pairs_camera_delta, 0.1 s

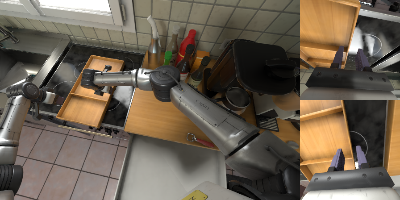R -245 -57 701, 6 18 98, 97 20 -10, 34. L -510 -1 676, 6 18 98, -97 -21 10, 34. Base. Head -27 65. Camera 1594, 0 -42 -91

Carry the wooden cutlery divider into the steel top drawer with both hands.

R: position x=+0 y=+0 z=+0 | L: position x=+0 y=+0 z=+0 | base forward=+0 left=+0 turn_left=+0.0 | head pan=-0.1 tilt=+0.0
